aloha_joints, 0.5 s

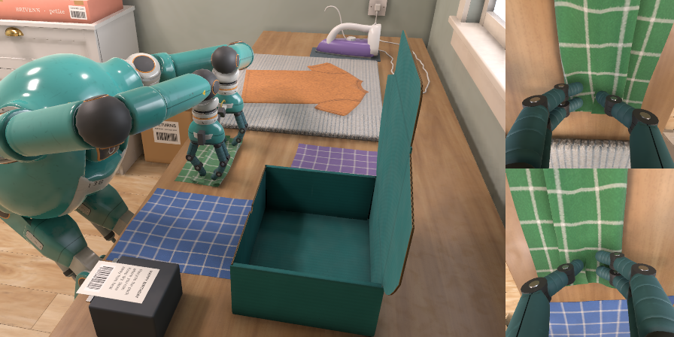R joints 144 41 -87 103 108 -82 78, 445 43 778, 0 1 -100, 98 21 0, 16, tips 0 -17 145, 12 16 147, -12 16 147. L joints 97 82 -37 132 -78 104 -92, 409 225 778, 1 1 -100, -98 -21 -1, 17, tips 0 17 145, 12 -17 147, -12 -17 147. Torso joints 228. Base. Camera 953 -783 1382, -36 77 -53, 91 42 0
[1.688, 1.430, -0.642, 2.311, -1.355, 1.820, -1.610, 0.13, 0.000, 0.017, 0.145, 0.012, -0.017, 0.147, -0.012, -0.017, 0.147, 2.509, 0.709, -1.523, 1.791, 1.892, -1.424, 1.370, 0.13, 0.000, -0.017, 0.145, 0.012, 0.016, 0.147, -0.012, 0.016, 0.147, 0.228, 0.000, 0.000, 0.000]

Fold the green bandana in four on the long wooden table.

[1.683, 1.435, -0.640, 2.333, -1.348, 1.814, -1.594, 1.00, 0.000, 0.075, 0.139, 0.012, -0.077, 0.139, -0.012, -0.075, 0.140, 2.511, 0.714, -1.520, 1.814, 1.892, -1.421, 1.388, 0.85, 0.000, -0.067, 0.142, 0.012, 0.057, 0.146, -0.012, 0.059, 0.146, 0.228, 0.000, 0.000, 0.000]
